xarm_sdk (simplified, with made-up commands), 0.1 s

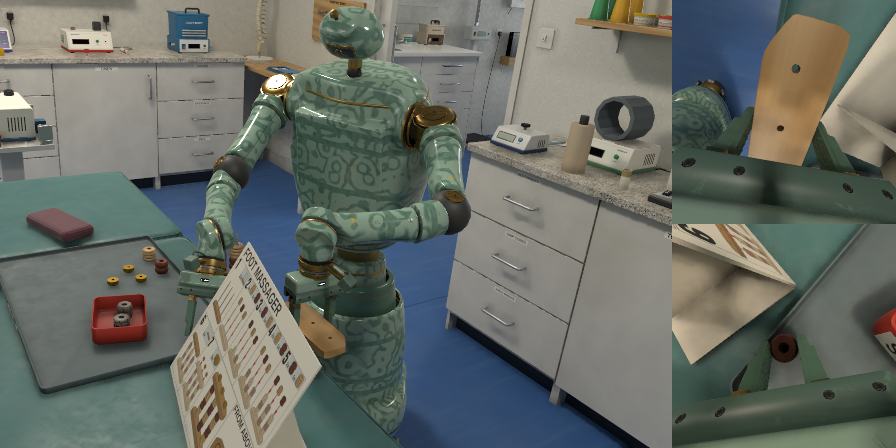R 693 48 733, 49 27 -83, 50 -86 1, 32. L 590 261 790, 0 0 -100, 93 -36 0, 68. Base. Camera 1511 901 1463, -78 -51 -37, -57 82 8
right.set_servo_cartesian([692.6, 47.6, 733.1, 179.2, -34.2, 30.7])
right.set_gripper_position(247)
left.set_servo_cartesian([590.3, 260.9, 790.1, 180.0, 0.0, 68.8])
left.set_gripper_position(523)
base.move(0.0, 0.0, 0.0)

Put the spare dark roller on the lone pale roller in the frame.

right.set_servo_cartesian([692.0, 48.0, 745.8, 178.8, -34.5, 30.4])
right.set_gripper_position(212)
left.set_servo_cartesian([590.3, 260.8, 790.6, 180.0, 0.0, 68.8])
left.set_gripper_position(487)
